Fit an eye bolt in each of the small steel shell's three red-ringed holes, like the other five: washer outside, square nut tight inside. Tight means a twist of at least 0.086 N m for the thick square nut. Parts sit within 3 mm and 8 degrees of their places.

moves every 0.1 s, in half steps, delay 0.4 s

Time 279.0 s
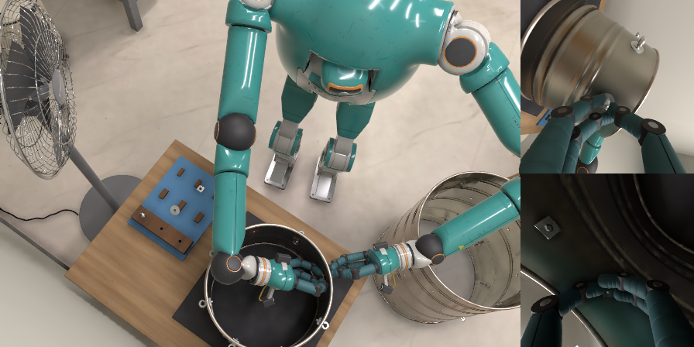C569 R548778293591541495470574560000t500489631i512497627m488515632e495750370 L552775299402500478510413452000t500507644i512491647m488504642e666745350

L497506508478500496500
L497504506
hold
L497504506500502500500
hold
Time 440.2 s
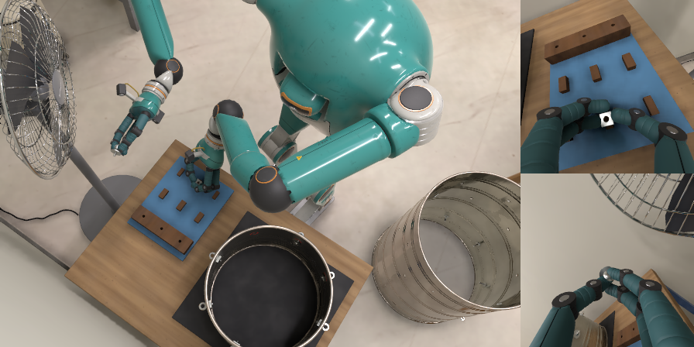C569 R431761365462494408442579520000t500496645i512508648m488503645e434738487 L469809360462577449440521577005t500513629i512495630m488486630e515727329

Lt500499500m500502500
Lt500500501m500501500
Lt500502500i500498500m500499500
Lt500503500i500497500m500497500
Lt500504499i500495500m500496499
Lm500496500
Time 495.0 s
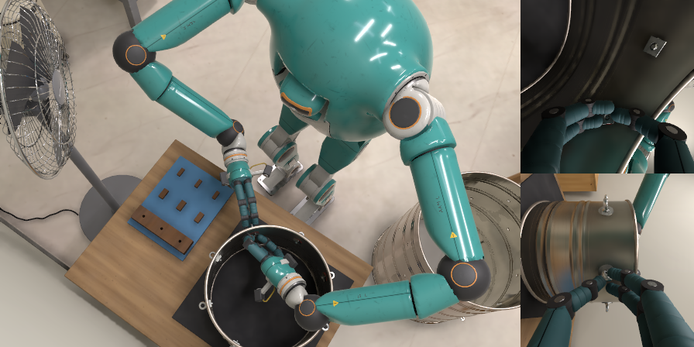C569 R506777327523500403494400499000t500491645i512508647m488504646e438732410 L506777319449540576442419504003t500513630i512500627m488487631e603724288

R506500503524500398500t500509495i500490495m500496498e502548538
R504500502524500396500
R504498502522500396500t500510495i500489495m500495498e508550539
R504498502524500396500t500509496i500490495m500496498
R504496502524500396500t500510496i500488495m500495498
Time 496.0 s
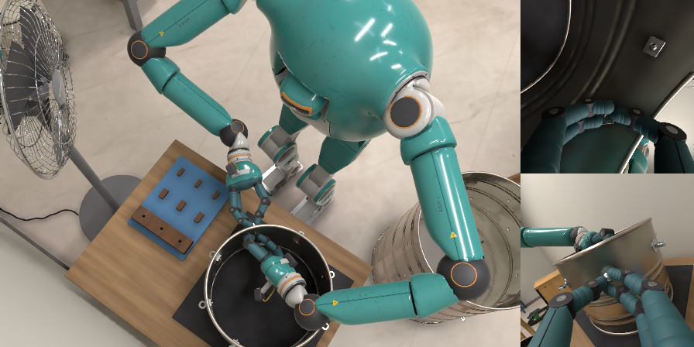C569 R508777327523500403419555481000t500494644i512508646m488501645e441762434 L506777319449540576442418504002t500513630i512500627m488487632e603724288

Rt500508496i500489495m500496498
hold
hold
Rt500509496i500488495m500495498
Rt500507497i500491496m500496498
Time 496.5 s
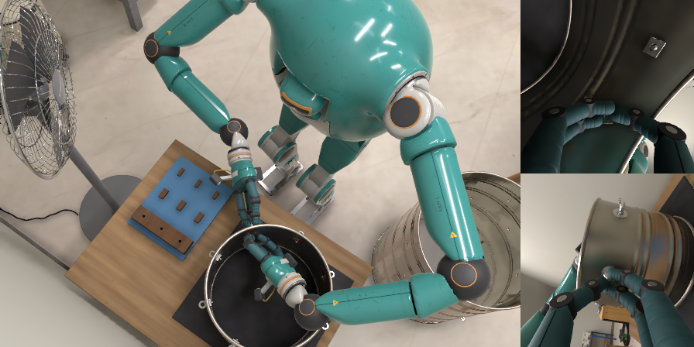C569 R508776327523500403479598495000t500494644i512508647m488501645e446771440 L506777319449540576442419504002t500513630i512501626m488487633e603724288

Rt500502499i500497499m500499499
Rt500499500i500501500m500501500
Rt500498500i500502500m500502500
Rt500497500i500503500m500504500 Lt500491495i500500501m500514492
Rt500496500i500504500m500505500
Rt500488500i500511499m500515501
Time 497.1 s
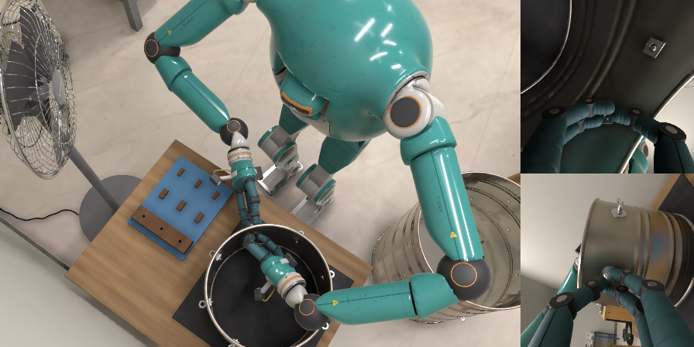C569 R508776327523500403479598495000t500493645i512509647m488501645e446771440 L506777319449540576442418504002t500512630i512501626m488487633e603724288

Ri500512499
Ri500507500m500511502
Ri500501500m500506501
hold
Ri500498500 Lt500494496i500503499m500506499
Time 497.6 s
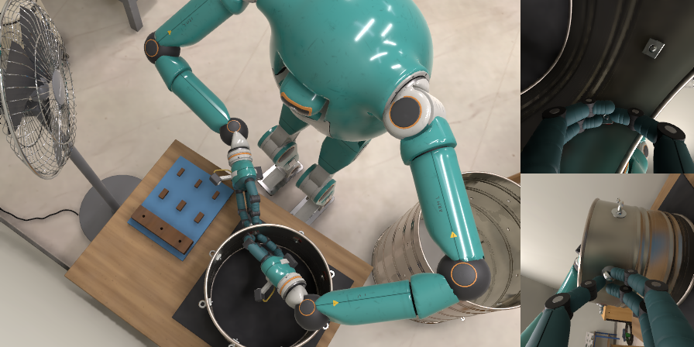C569 R509776327523500403479598495012t500485645i512517646m488510645e446771440 L506777318449540576442418504001t500512630i512500627m488487632e603724288

R500502500497500506500 Lt500494497
R500502500493500527500 Lm500503500
R500502500493500525500 Lt500494497m500503499
Lt500494496m500504499
hold
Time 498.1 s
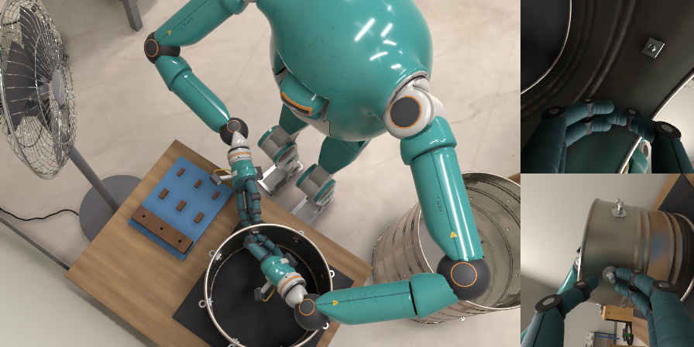C569 R509776327523500403479598495023t500479645i512520646m488519646e446771440 L506777319449540576442418504000t500507627i512499628m488498627e603724288

R500500500 Lt500496498i500502500m500502500
Lt500499499i500499501m500499501
Lt500501501i500498502m500498502
hold
hold
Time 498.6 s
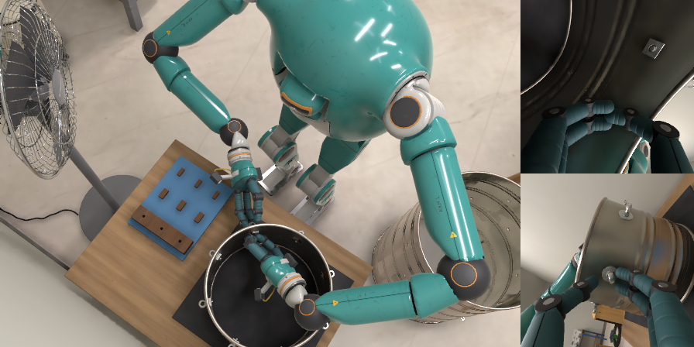C569 R508776327523499403467594491023t500479645i512520646m488519646e445770440 L506777319449540576442418504000t500506628i512500628m488499628e603724288

Lt500499499
hold
R500502500493500529500 Lt500500499i500498500m500498501
R498502502482500577500 Lt500505500i500492501m500492502
R496504502476500604500 L500500500t500510502i500488501m500487502
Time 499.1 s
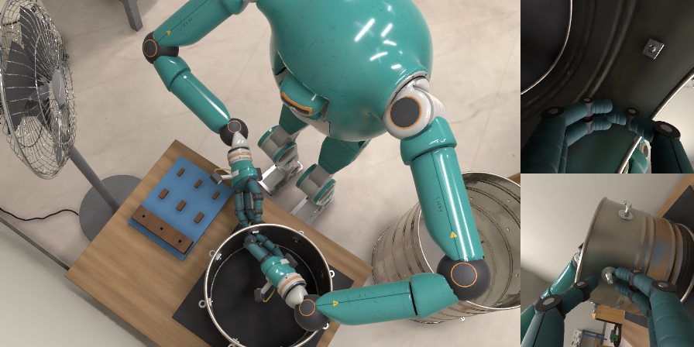C569 R508777327523499403467594491023t500479645i512520646m488519646e445770440 L506777319449540576442418504000t500508629i512498629m488498629e603724288

R496504500475500612500 Lt500510501i500487501m500487502
R496504500473500614500e476436453 L500500500502502498500t500507500m500487501
R496502500473500614500 L500500500507506493500
R496502500473500614500 L500500502509508491500m500497500
R496500498473500614500e492444455 L498500504509510491500i500499500
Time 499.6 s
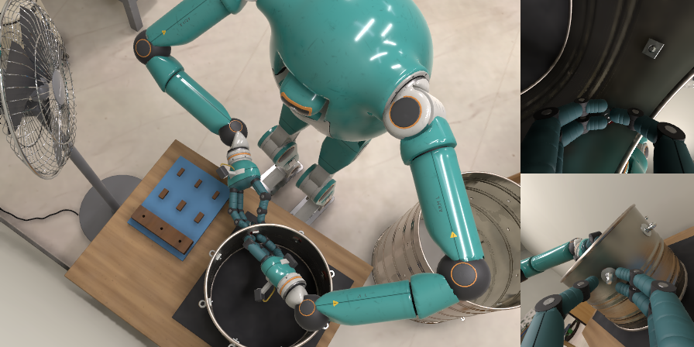C569 R508777327523500403422559481023t500479645i512520646m488519646e441763435 L506777319449540576442418504006t500514630i512490630m488490630e603724288

R496498498473500612500 L497500506509510491500
R496498498473500612500e500442456 L497500506509510491500m500501500
R496498500473502614500t500504500i500496500m500496500 L500500504507506493500
R496496500473502614500e508444455
R498498500482500583500i500495500m500496500 L500502504
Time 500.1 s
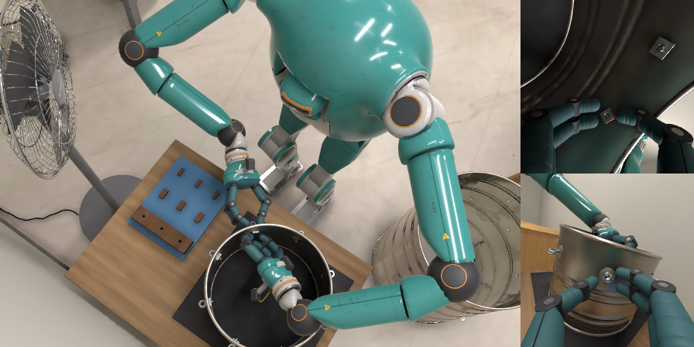C569 R507778327524500403413455479023t500479645i512520646m488519646e437748423 L506777319457538582437422503019t500519629i512483631m488482630e599725287

R500496498492500539500t500504500i500495500m500495500
R500500500i500495500
R500500502t500504500i500495500m500495500
Rt500504500i500495500m500495500
Ri500495500m500495500
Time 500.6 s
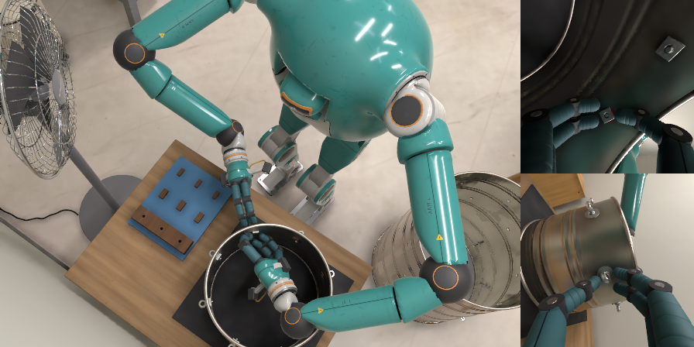C569 R506777327523500403484401496014t500484645i512515646m488515646e438733412 L507777320462536585434425502019t500518629i512483631m488482630e596726287

R500500500500500496500t500504500i500495500m500495500
R500502500501500494500t500504500i500495500m500495500
R500502500501500494500t500499500i500499500m500499500
R500502498503500494500t500509496i500492496m500493497 Lt500501501
R500502498503500494500t500518490i500485492m500487493
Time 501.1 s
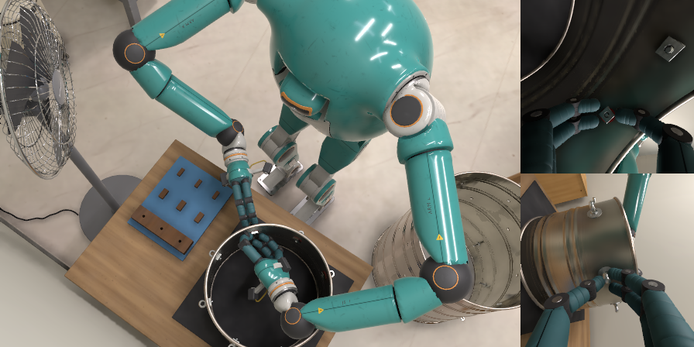C569 R506777327523500403484401496003t500488645i512508647m488508647e438733412 L507777320462536585434425502019t500518629i512483631m488482630e596726287

Rt500525485i500480489m500482490
Rt500521487m500486492
R500500502t500520488i500478488m500487493
Rt500519489i500477488
hold
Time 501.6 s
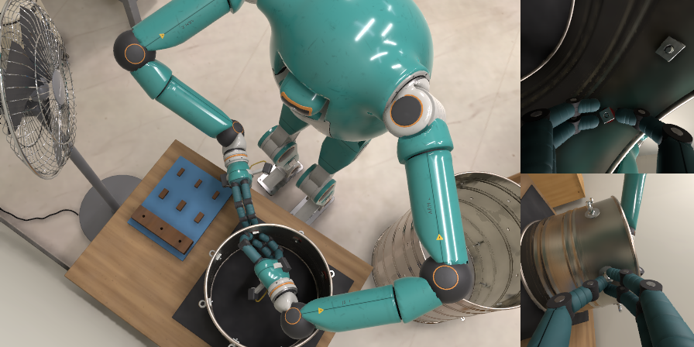C569 R506778327523500403478403495000t500494643i512507647m488500643e438734412 L507777320462536585434425502019t500519630i512483631m488482630e596726287

hold
R500502500
R500504498500500504500
R500504498496500520500t500520488i500477487
R498504498492500537500i500478488
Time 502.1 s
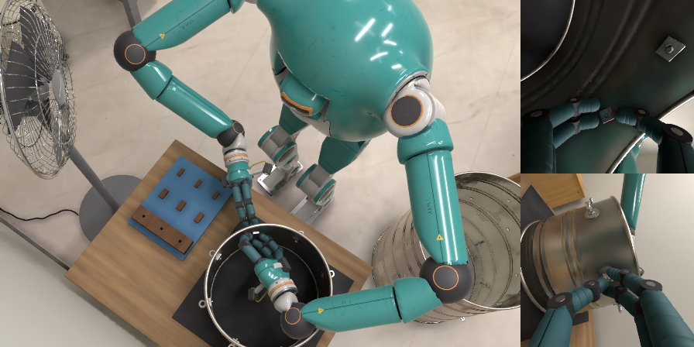C569 R506778326523500403478403495000t500494643i512507647m488498643e438734412 L507777320462536585434425502019t500519630i512483631m488482630e596726287

R496502498490500545500
R496502498490500545500e508476479
R496502500493502533500
R496504500496502520500
R496504502t500520488
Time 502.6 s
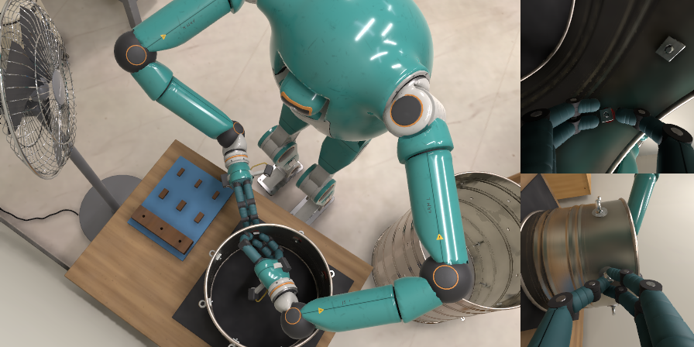C569 R506777326524500403496400499000t500495643i512507647m488499643e439733411 L507777320461536585434425502019t500519630i512483631m488482630e596726287

hold
R496504502
hold
Lt500499500
hold
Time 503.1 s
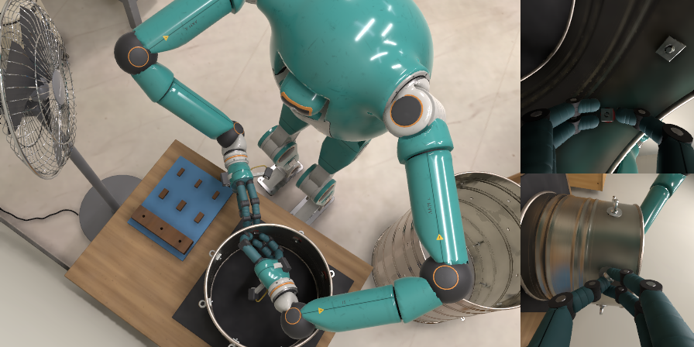C569 R506777326524499403517402505000t500495642i512507647m488499643e440730408 L507777320461536585434425502019t500519630i512483631m488482630e596726287

hold
R494506501
R492506501 Lt500501500
R490506501
hold
R492506499
Ri500476487
hold
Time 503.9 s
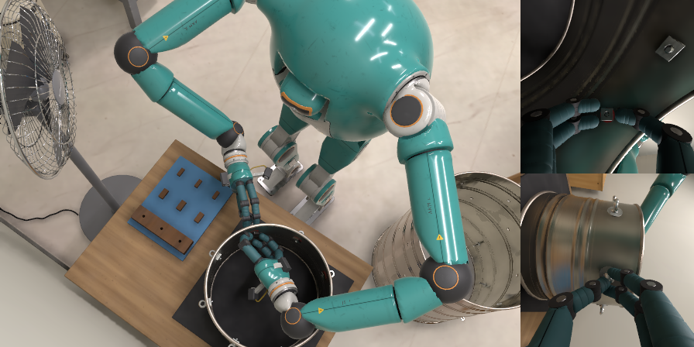C569 R506777326524499403517402505000t500496642i512508647m488499643e440730408 L507777320461536585434425502018t500518630i512483631m488482630e596726287

hold
hold
R492506499496496500500
R492506499492488499500
R494504499490486497500
R496502500490488497500
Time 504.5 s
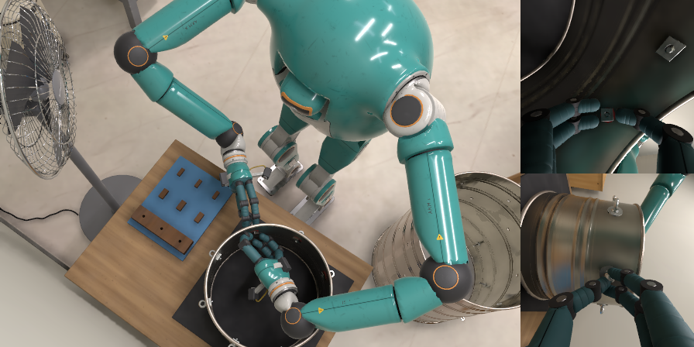C569 R505778326524499403517402505000t500496642i512508647m488499643e440730408 L507777320462536585434425502019t500519629i512483631m488482630e596726287

R496502500492490499500 Lt500500501
R498502502496492500500
R498502502498496500500
hold
hold
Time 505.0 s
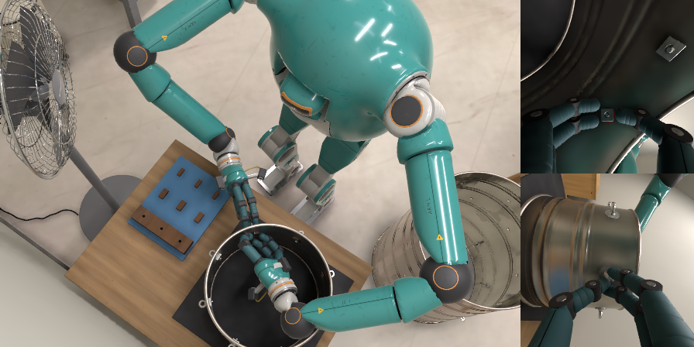C569 R505777326534490406514402515000t500496642i512507647m488499643e439732410 L507777320462536585434425502019t500519629i512483631m488482630e596726287

hold
hold
R500500502 L500500504
R500498502 L499498506
R500496502
R500496502 L499496506t500501500
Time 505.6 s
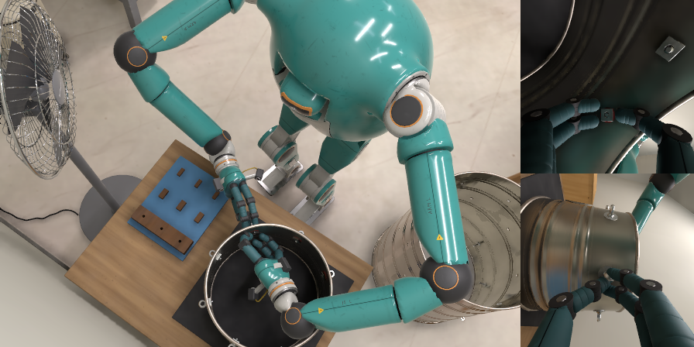C569 R505778326536489407514402517000t500496642i512507647m488499643e439732410 L507777320462536585434425502018t500518630i512483631m488482630e596726287

L499496508
hold
hold
R502498500 Lt500502501
hold
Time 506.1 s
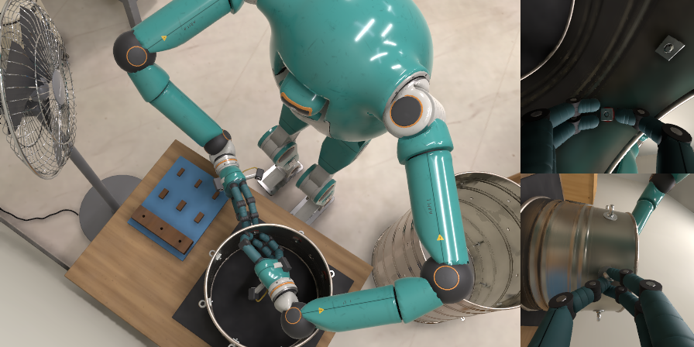C569 R505777326536489407514402517000t500496642i512507647m488499643e439731410 L507777320461536585434425502018t500518629i512483631m488482630e596726287

hold
Lt500503501
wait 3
L497498508t500497501i500504500m500504500
Lt500495501i500505500m500505500
Li500505500
Lt500496500i500505500m500499500
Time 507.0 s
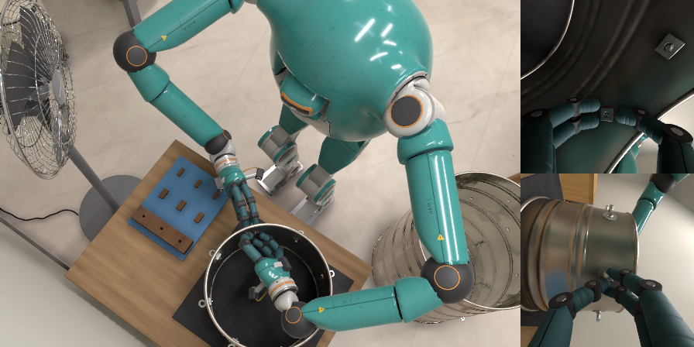C569 R505777326536489407514402517000t500496642i512507647m488499643e439731410 L507777320461536585434425502018t500518629i512483631m488482630e596726287

R500498500 Lt500497500i500505500m500499500
Lt500497500i500505500
Lt500501500i500505500
Lt500501500i500502500
Lt500498499i500501499m500503499
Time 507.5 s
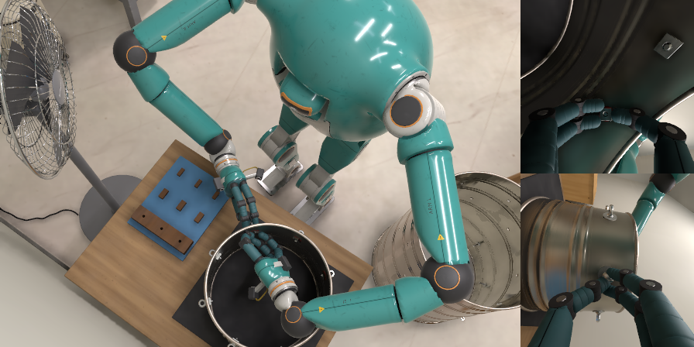C569 R505777326536489407514402517000t500496642i512507647m488499643e439731410 L507776320461536585434425502009t500513629i512490631m488484631e596726287

Lt500495497i500502497m500505497
Lt500493496i500504497m500507497
hold
Lt500493496i500503499
hold
Lt500493496m500507497
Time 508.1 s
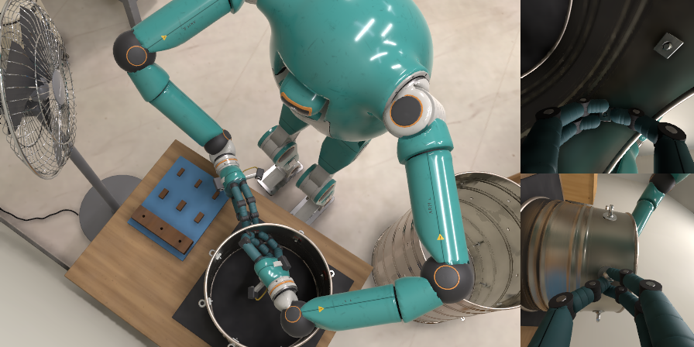C569 R505777326536489407514402517000t500496643i512507647m488499643e439731410 L506776321461536585434425502006t500512629i512494630m488484630e596726287

Li500501500m500508497
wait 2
R502502500510500459500e502524504
R502506502520500416500 L502502504
R504506502524500400500e506562521
R504504502524500400500
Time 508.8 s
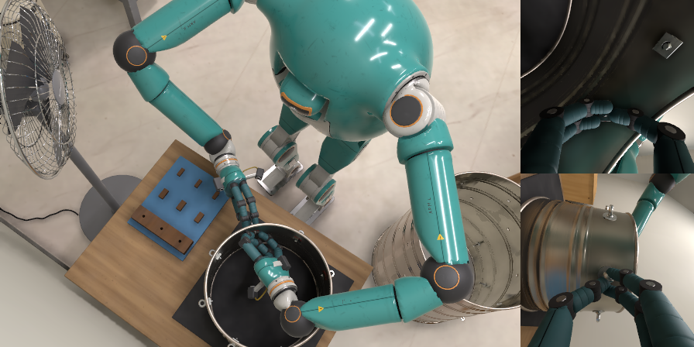C569 R505777326536489407514402517000t500496643i512507647m488499643e439731410 L506776321462536585434425502003t500511629i512498628m488484630e596726287

R506504503524500398500e510554519
R508502503524502398500
R508500505524502398500e510548521
R508498505522500400500e510542521
R508498503522500400500e510538523
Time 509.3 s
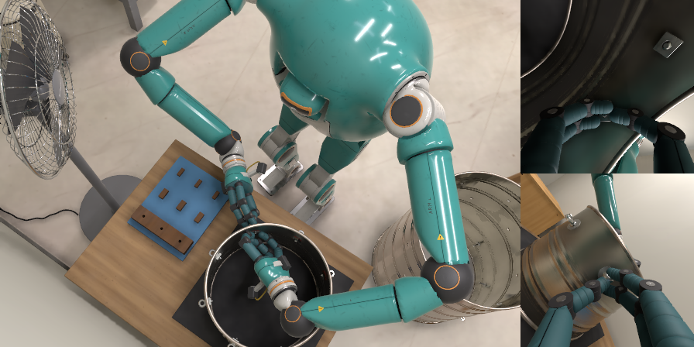C569 R506778326525483405441419499000t500495643i512507647m488499643e440743414 L507776321462536585434425503003t500511629i512498628m488484630e596726287

R508496503524500400500e507536527
R506494505524500400500e507534527
R506492505522500400500
R504490502522500400500e505528529 L500502502
R502490502522500400500e503522528
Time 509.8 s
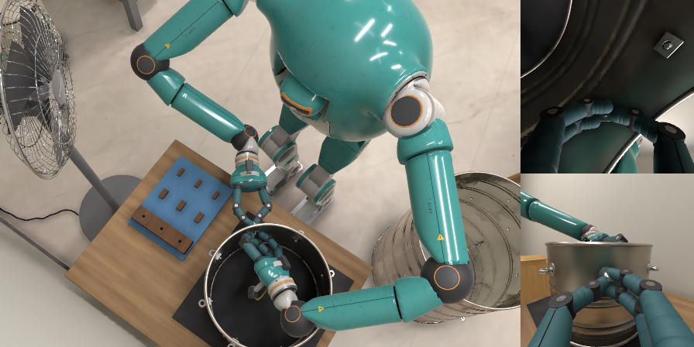C569 R508778327509491401401513490000t500496642i512507647m488499643e443757421 L507776321462536585434425503003t500512629i512498628m488484630e596726287

R502488504522500400500e503520530
R500488504521500408500e501520530
R500492502512500441500e500512520
Re499504508
R500496502 Lt500492495i500501500
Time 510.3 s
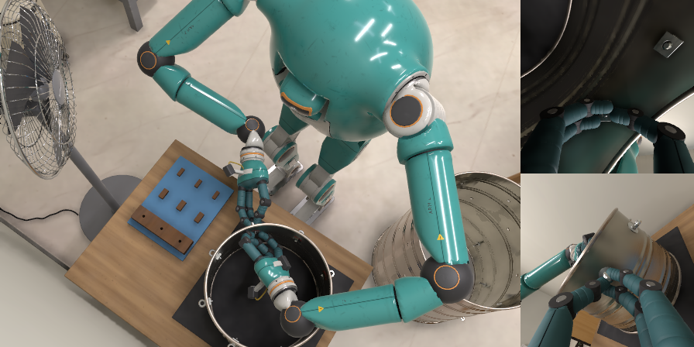C569 R509777327507507400453588503000t500496643i512507647m488499643e444764429 L507776321462536585434425502003t500512629i512498628m488484630e596726287

hold
Rt500515492i500482491m500490495
Rt500505497i500494497m500497498
Rt500499500i500501500m500501500
Rt500498500i500502500m500502500
Rt500497500i500502500m500502500
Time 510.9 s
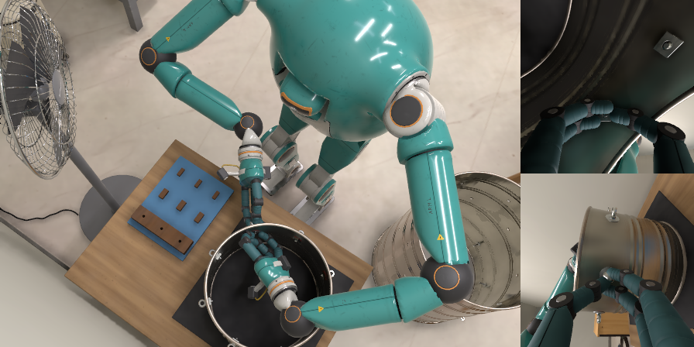C569 R509776327509511401478597509000t500496642i512507647m488499643e445766431 L507776321462536585434425502003t500512629i512499628m488484630e596726287

Rt500496500i500503499m500504500
Rt500489501i500510498m500515501
Rt500489502i500511498m500516502
Rt500491502m500513502
Ri500503500
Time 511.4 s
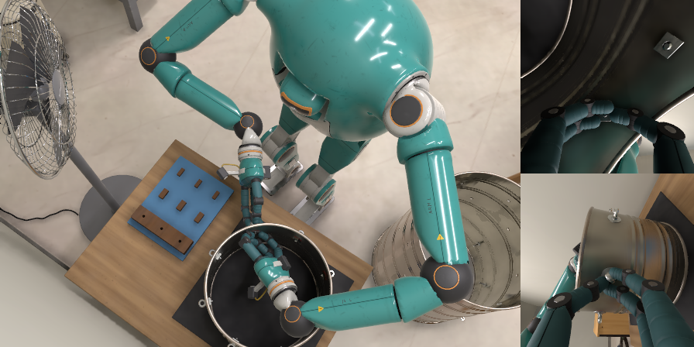C569 R509776327509510401477597508000t500493643i512512648m488502644e444766431 L507776321462536585434425503002t500511629i512499627m488484631e596726287

Ri500499501m500504501
hold
R500500500497498506500t500499500
R498504502486488541500
R496508502472480580500i500499500
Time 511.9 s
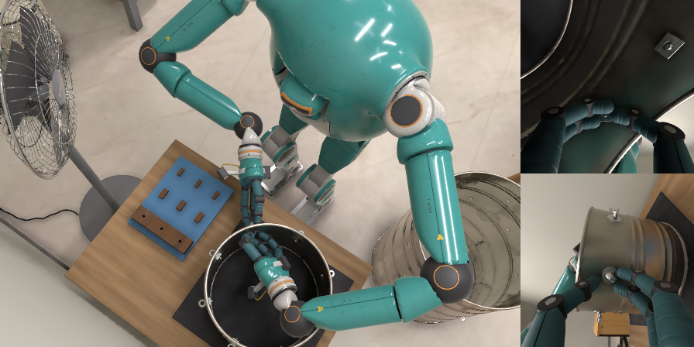C569 R509776327509510401477597508022t500481645i512522646m488517646e444766431 L507777321462536585434425503002t500511629i512499627m488484631e596726287

R496510502470484600500
R496508500474492604500e481454472
R494504499476494604500e481446464
R494502499478496604500
R494502499478498602500
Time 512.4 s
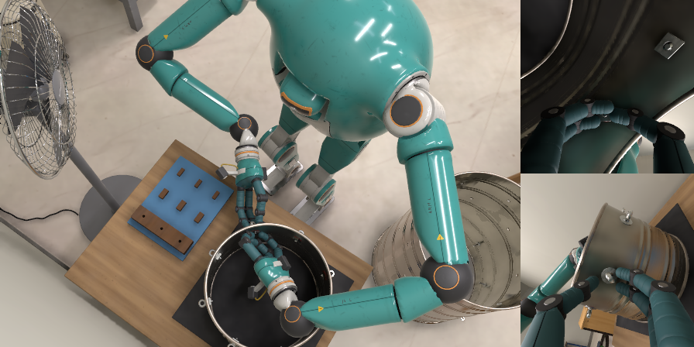C569 R509777327515503401449586495023t500480645i512520647m488519646e442763432 L507777321462536585434425503002t500511629i512499628m488484631e596726287

R494500497476498602500e494450463
R494500497476500602500
R496498500476500604500e500452464
R496498500476500604500
R494496497476500604500e504448462
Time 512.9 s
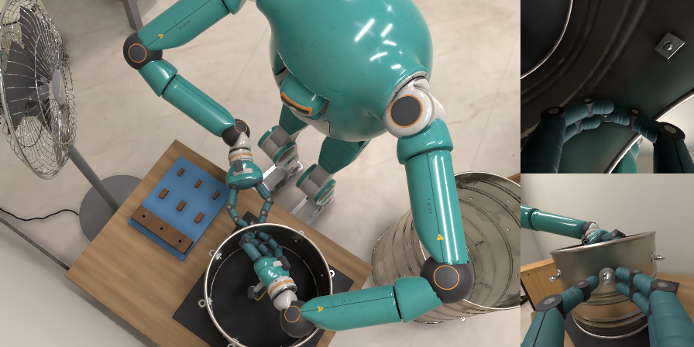C569 R507778327520498402402504480023t500480645i512519647m488519646e438751424 L507777321462536585434425503002t500511629i512499628m488484631e596726287

R496496498476500602500
R498496500476500602500t500503500i500495500m500496500e512448463
R498494500474500604500t500504500
R498494500477500596500t500504500i500494500m500496500e516450463
R500498500486502561500t500504500i500494499m500496500
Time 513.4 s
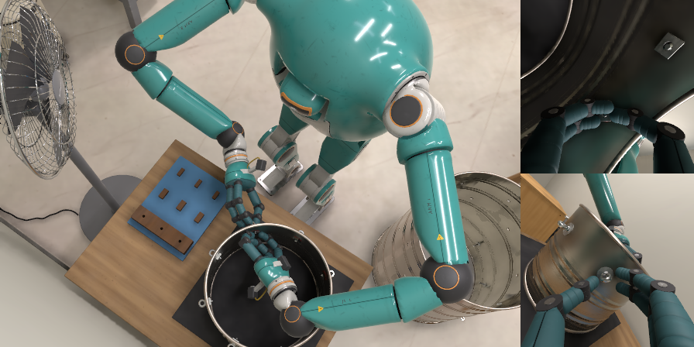C569 R506777327524497403452413491023t500480645i512519647m488519646e438735412 L507777321462536585434425503002t500511629i512499628m488484631e596726287

Rt500504500i500494499m500496500
R500500500498498502500t500504500i500495500m500496500
R500502500498496500500t500504500i500496500m500495500
R500502500498496500500t500504500i500496500m500495500
R500502500499496492500t500504500i500495500m500495500
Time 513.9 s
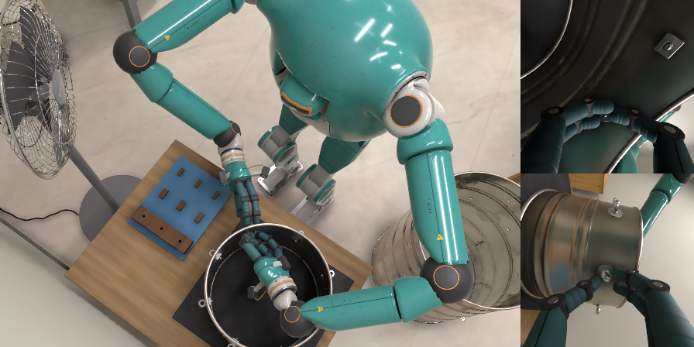C569 R505777327526498403524403508013t500484645i512513647m488515646e441725405 L507777321462536585434425503002t500511629i512499628m488484631e596726287

R500504500506496454500t500499500i500498500m500495500
R502506500518496417500t500500501i500499500m500498500e491546527
R502506500524498400500t500510496i500492496m500494497
R504504500524500396500t500520490i500484492m500487493e495554528
R506504501524500396500t500526484i500479489m500482490
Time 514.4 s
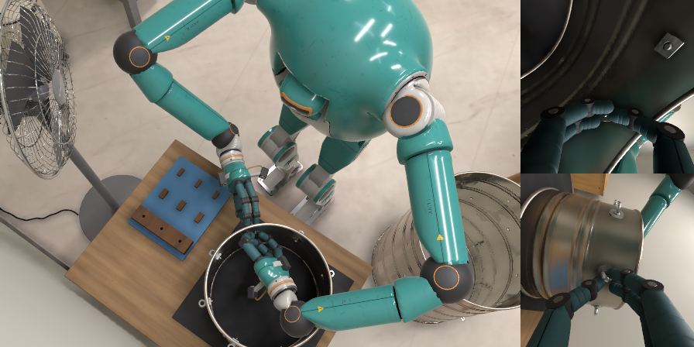C569 R505777327529496404522403511002t500490645i512508647m488509647e441726406 L507777321462536585434425503002t500511629i512499628m488484631e596726287

R508502501524500396500t500522486i500480489m500486492e501550526
R508500503524500396500i500478488m500487493e503546528
R510500503524500396500t500522487i500479489e503544528
R510498505524500396500e503544530
R508496505524500396500m500489494e503542530
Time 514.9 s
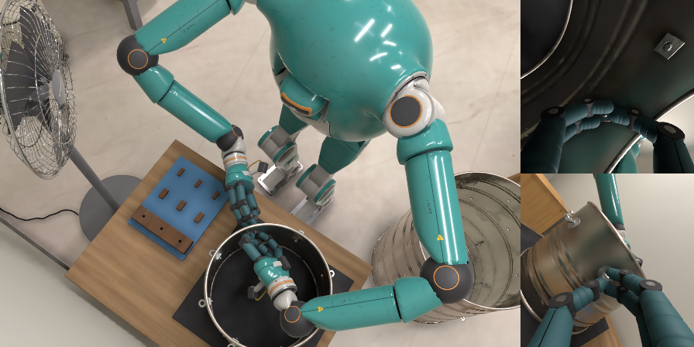C569 R506778326524492403440421492000t500494644i512506646m488500643e439740413 L507777320462536585434425503002t500511629i512499628m488484631e596726287

R508494503524498396500e505538533
R506492503522498396500e505536533
R506490503522500396500
R506490503524500398500
R504488502524500398500i500478488m500488493e509532535
